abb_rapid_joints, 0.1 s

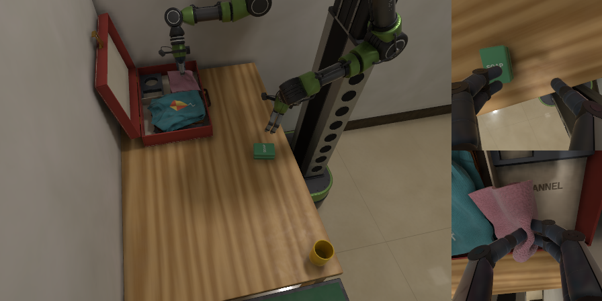R joints 3 13 74 38 -90 86, 543 -185 124, 0 -4 -100, 0 -100 4, 0, tips 0 -7 141, 12 10 145, -12 10 145. L joints 11 -38 117 34 -93 45, 231 178 115, 25 -2 -97, -43 -90 -9, 70, tips 0 44 146, 12 -43 147, -12 -43 147. Torso joints 777. Base. Camera 591 953 1050, -13 -58 -80, -98 21 1
T_ROB_R: MoveAbsJ [3.2,13.2,74.4,37.8,-90.1,86.2], vmax, fine, tool0;
T_ROB_R: g_MoveTo 0.2;
T_ROB_R: Set_thumb [0.0,-7.1,141.3];
T_ROB_R: Set_index [11.5,9.9,145.2];
T_ROB_R: Set_middle [-11.5,10.4,144.8];
T_ROB_L: MoveAbsJ [11.2,-38.0,117.0,34.3,-92.6,45.0], vmax, fine, tool0;
T_ROB_L: g_MoveTo 69.7;
T_ROB_L: Set_thumb [0.0,44.2,145.7];
T_ROB_L: Set_index [11.5,-42.6,146.7];
T_ROB_L: Set_middle [-11.5,-42.7,146.6];
Set_torso [777.2];
Set_base [0.0,0.0,0.0];

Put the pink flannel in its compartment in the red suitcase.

T_ROB_R: MoveAbsJ [4.5,13.7,71.3,35.3,-88.5,83.6], vmax, fine, tool0;
T_ROB_R: g_MoveTo 0.0;
T_ROB_R: Set_thumb [0.0,14.3,128.9];
T_ROB_R: Set_index [11.5,-9.6,134.6];
T_ROB_R: Set_middle [-11.5,-9.7,134.9];
T_ROB_L: g_MoveTo 69.9;
T_ROB_L: Set_thumb [0.0,44.4,145.8];
T_ROB_L: Set_index [11.5,-42.3,146.7];
T_ROB_L: Set_middle [-11.5,-43.0,146.6];
Set_base [0.0,-0.2,0.0];
